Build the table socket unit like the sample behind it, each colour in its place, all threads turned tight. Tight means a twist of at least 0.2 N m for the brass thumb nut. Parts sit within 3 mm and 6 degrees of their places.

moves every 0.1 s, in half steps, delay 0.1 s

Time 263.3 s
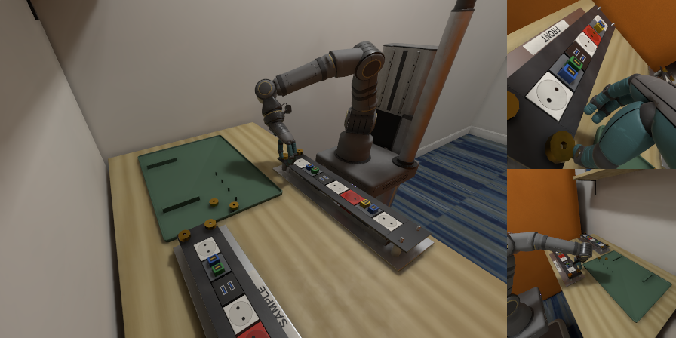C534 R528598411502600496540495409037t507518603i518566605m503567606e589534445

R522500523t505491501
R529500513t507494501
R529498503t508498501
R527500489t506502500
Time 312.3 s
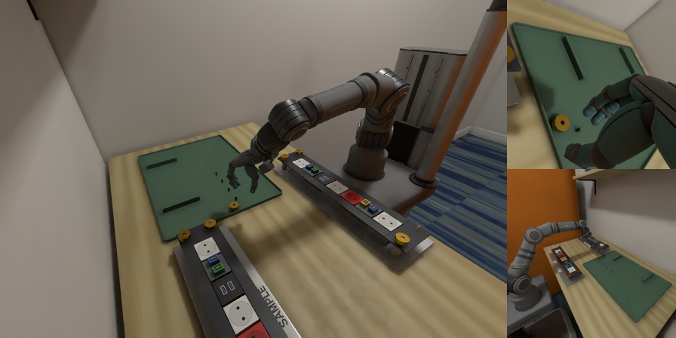C534 R495592368500600500415500552035t513516604i518563605m503563605e584546400

R474522513
hold
hold
hold
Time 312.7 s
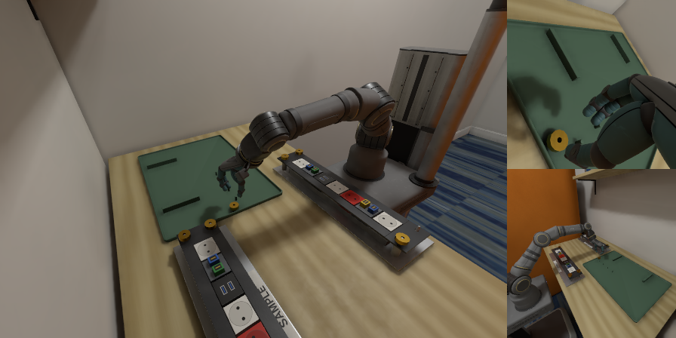C534 R488597371500600500422500562035t513516604i518563605m503563605e578552398

hold
hold
hold
R500498500
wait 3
R500520502500500498500
R501540504
R500556502
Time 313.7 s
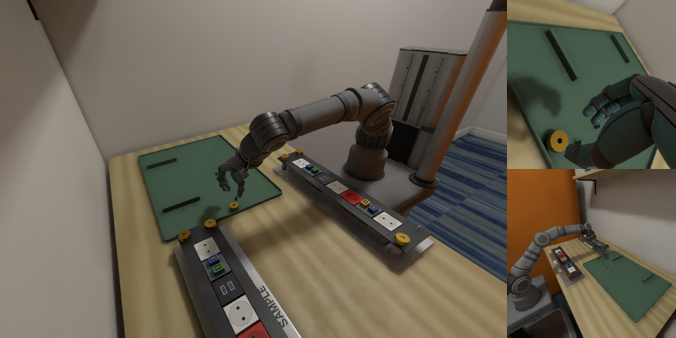C534 R488597371500600500422500562035t513516604i518563605m503563605e578552398

R500558502
R500550502
R500540502t500503500i500498500m500498500
R500528502t500505500i500495500m500495500
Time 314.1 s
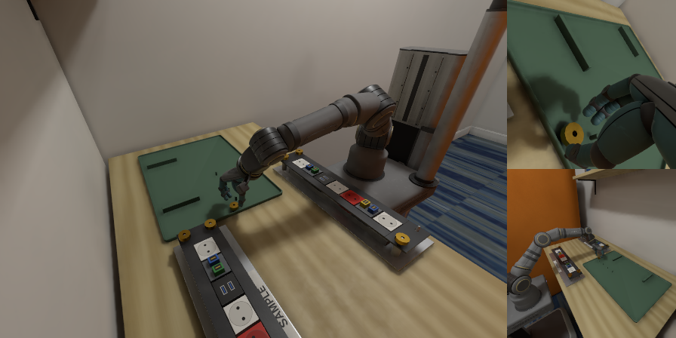C534 R489606371500600500422500562035t513516604i518563605m503563605e578553396

R498518502
Rt500504500i500496500m500495500
R498504500t500501500i500496500m500495500
Rt500499500i500496500m500495500
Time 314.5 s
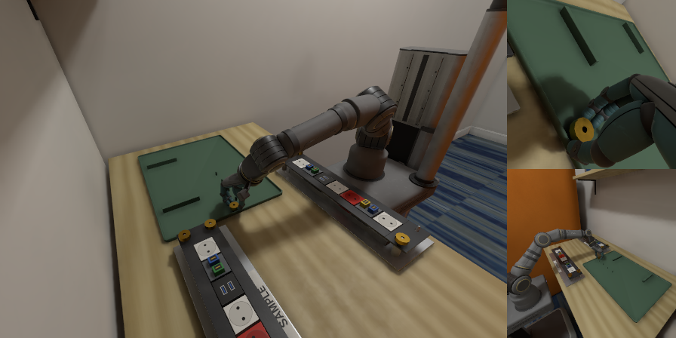C534 R489610371500600500422500562025t513520604i518558605m503557605e578554396

Ri500495500m500495500
Ri500495500m500495500
Ri500495500m500501500
Rt500504499i500498499m500499499
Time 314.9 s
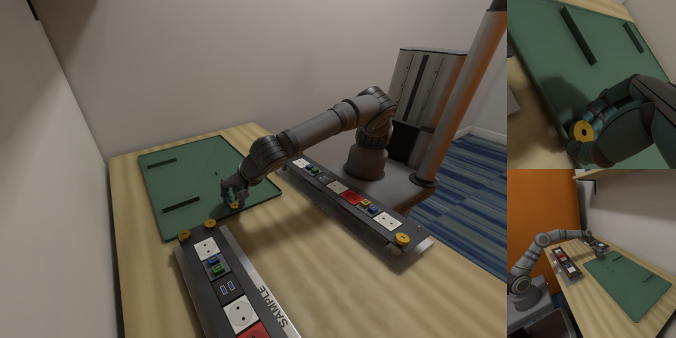C534 R488610371500600500422500562022t513519604i518554605m503553605e578554396

Rt501510498i499496498m500498498
R500500500t501514497i499493497m500496498
R500484502500490500500
R500468502500480500500
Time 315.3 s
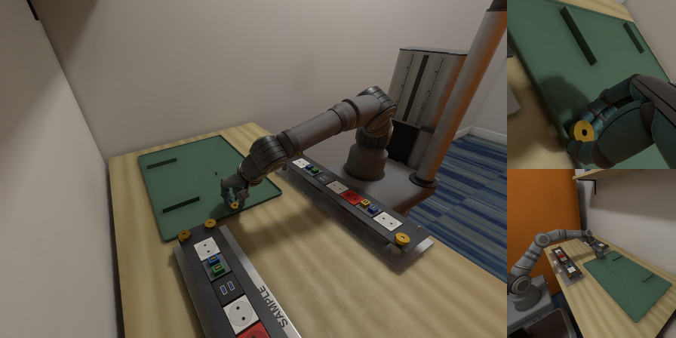C534 R489610371500600500422500562020t513520604i517553605m503553604e578554396

R500462502500470500500i500492498
R502466502500464500500i500491497m501496499
R506468499500460500500t500510498i500492498
R510466498500454500500t500508499i500494499m500497500
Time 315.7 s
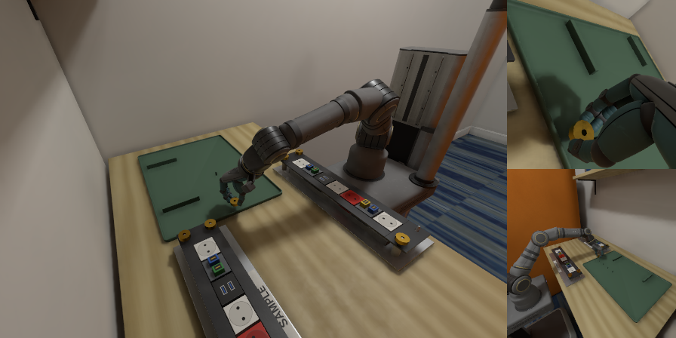C534 R489605371501600500414500551019t513521604i518553605m503552604e580550399

R517462495500452500500
R527460493500450500500t501509498
R539462489500450500500
R546466486500450500500
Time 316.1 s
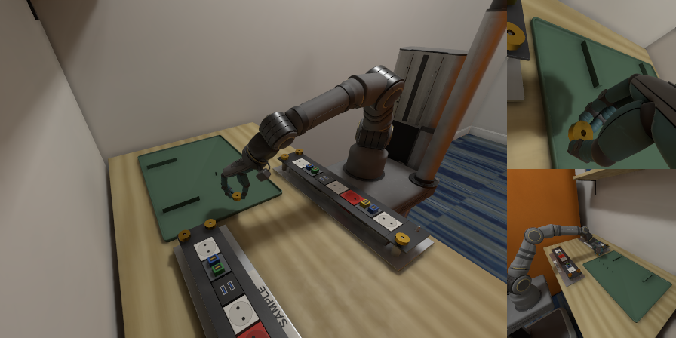C534 R492599370500600500403500525019t512521604i518553606m503552605e586540406

R556470484500450500500
R564474481500448498500
R572478480498448498500
R577484479498448498500
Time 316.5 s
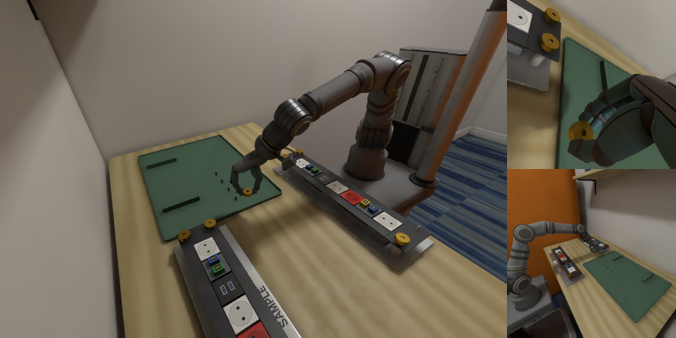C534 R499595368500600500400500501019t512521604i518553606m503552605e590535413

R583488478500450500500
R589492475500450500500
R593496472500450500500
R597498471500450498500
